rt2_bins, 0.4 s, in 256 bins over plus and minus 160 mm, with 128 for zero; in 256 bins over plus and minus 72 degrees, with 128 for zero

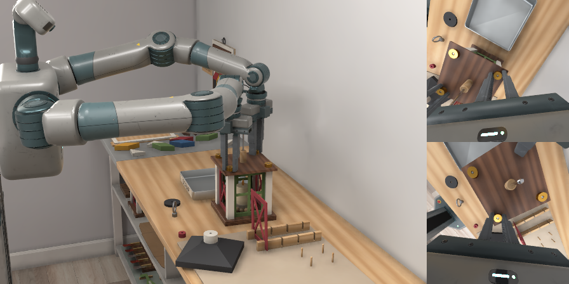R 641 -77 194, 0 0 -100, 82 -58 0, 22. L 769 51 195, 0 0 -100, 80 60 0, 26. Base. Camera 89 -1940 918, 25 92 -31, 97 -26 -1

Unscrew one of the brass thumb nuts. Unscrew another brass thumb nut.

0 128 127 128 128 128 65 181 128 128 128 128 128 67 180 128 128 128
